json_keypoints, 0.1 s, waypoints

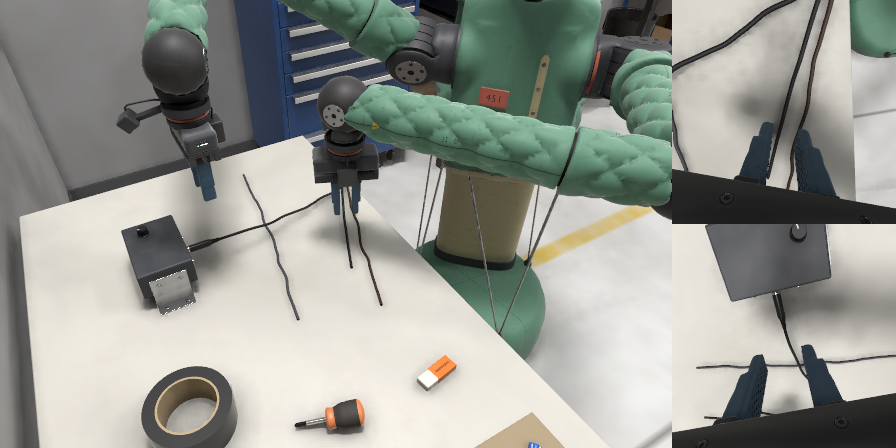R 712 -489 165, 0 0 -100, -71 -71 0, 35. L 581 -286 63, -1 0 -100, -36 93 0, 23. Camera 1286 -86 640, -73 -23 -65, -28 96 -2
{"right": {"points": [711.6, -488.8, 284.7, 731.1, -469.2, 164.7, 692.0, -508.4, 164.7]}, "left": {"points": [581.6, -286.2, 183.0, 572.9, -266.2, 63.0, 588.4, -305.9, 62.9]}}

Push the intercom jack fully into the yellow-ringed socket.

{"right": {"points": [711.3, -489.6, 284.8, 731.3, -469.3, 165.0, 692.1, -508.5, 164.6]}, "left": {"points": [573.5, -287.5, 152.0, 563.5, -268.3, 32.1, 579.0, -308.0, 32.0]}}
